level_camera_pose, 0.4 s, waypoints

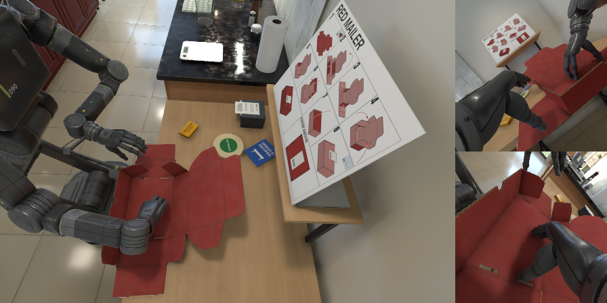R -206 832 265, 2 100 2, -1 -2 100, 96, tips 15 -11 123, 21 106 124, 4 106 125, -12 107 122, -28 104 102. L -305 758 482, 64 75 -17, -72 66 20, 96, tips 15 12 123, 21 -106 124, 4 -106 125, -13 -107 122, -28 -104 102. Base. Camera 1647, 6 82 56, 100 -7 0
R448708316502600502499498600096t500500500i500500500m500500500r500500500l500500500 L424689371564575483428566520096t500500500i500500500m500500500r500500500l500500500 B500500500

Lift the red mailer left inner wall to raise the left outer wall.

R447712316500600499499501600087t498505501i500501501m501490504 L423705382579559484443581511096
